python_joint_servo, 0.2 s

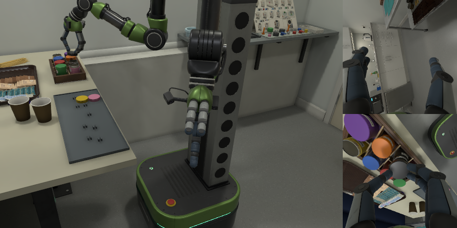R joints 31 -5 125 1 -75 -168, 446 -415 877, 16 8 -98, -77 64 -7, 30, tips 0 -24 144, 12 23 146, -12 22 147. L joints 58 -9 134 0 -102 0, 323 599 952, 48 75 -45, -25 -38 -89, 126, tips 0 75 145, 12 -74 147, -12 -74 147. Torso joints 588. Base. Camera 573 1020 1306, -36 -79 -50, -91 41 3
right.servo_j([0.545, -0.081, 2.178, 0.021, -1.314, -2.935])
right.gripper.move(0.030)
right.move_thumb(0.000, -0.024, 0.144)
right.move_index(0.012, 0.023, 0.146)
right.move_middle(-0.012, 0.022, 0.147)
left.servo_j([1.005, -0.157, 2.333, 0.003, -1.775, -0.005])
left.gripper.move(0.126)
left.move_thumb(0.000, 0.075, 0.145)
left.move_index(0.012, -0.074, 0.147)
left.move_middle(-0.012, -0.074, 0.147)
torso.move(0.588)
base.move(0.000, 0.000, 0.000)

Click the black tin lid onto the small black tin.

right.servo_j([0.540, -0.085, 2.178, 0.013, -1.306, -2.935])
right.gripper.move(0.015)
right.move_thumb(0.000, -0.001, 0.135)
right.move_index(0.012, 0.004, 0.139)
right.move_middle(-0.012, 0.002, 0.139)
